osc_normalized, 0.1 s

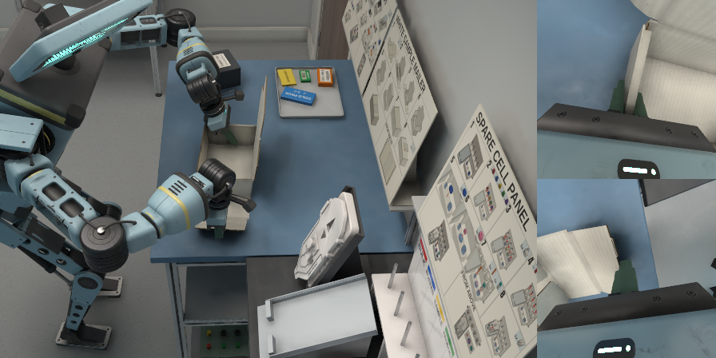R 548 -263 35, 0 -1 -100, 0 -100 1, 0. L 556 120 24, 43 0 -90, 1 -100 0, 9. Base. Camera 680 -1309 1318, -1 70 -72, 100 4 3

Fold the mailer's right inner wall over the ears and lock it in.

[0.003, 0.045, 0.074, 0.000, 0.000, 0.000, 1.00, 0.000, 0.000, 0.000, 0.000, 0.000, 0.000, 0.87, 0.000, 0.000, 0.000]
